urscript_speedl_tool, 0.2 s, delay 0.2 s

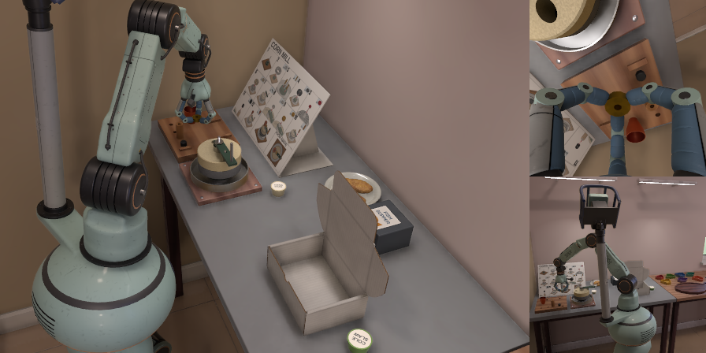R -179 957 1551, 0 100 1, -84 0 54, 23, tips 0 -20 131, 17 10 131, -17 9 132. Base. Camera 1082, 2 60 80, 100 -3 0

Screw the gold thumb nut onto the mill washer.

speedl(in_tool([0.099, -0.102, -0.068, 0.01, 0.00, -1.28]), a=5)
rq_move(240)
set_thumb([0.000, 0.000, 0.000])
set_index([0.000, 0.000, 0.000])
set_middle([0.000, 0.000, 0.000])
set_base([0.000, 0.000, 0.00])
